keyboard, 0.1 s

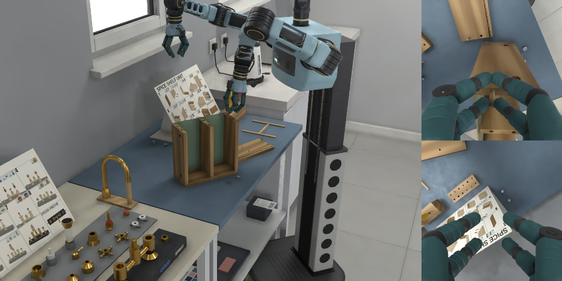R -153 598 2136, 0 100 0, -90 0 -44, 26, tips 19 -21 131, 19 21 131, -19 21 131, -19 -21 131. L 90 780 1934, -18 98 -6, 47 3 -88, 0, tips 19 6 130, 19 -7 130, -19 -10 131, -19 10 130. Base. Camera 1869, 0 43 90, 100 0 0

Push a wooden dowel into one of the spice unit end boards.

L> f1
